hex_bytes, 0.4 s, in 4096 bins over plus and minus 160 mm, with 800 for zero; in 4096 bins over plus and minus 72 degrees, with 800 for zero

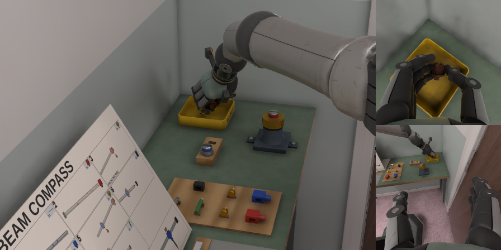R 588 482 1304, -80 50 33, 37 -2 93, 126, tips 0 -75 145, 23 74 147, 0 74 147, -23 74 147. L 44 738 1480, -19 79 59, 95 0 30, 20, tips 0 19 145, 23 -15 146, 0 -19 147, -23 -15 146. Base. Camera 778, -1 48 88, 100 2 0

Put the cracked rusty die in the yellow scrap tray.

8008008008008008000008008008008008008008008008008008008007E880681E800800800D2380082480B8007FB8078007B580F800800800800800800
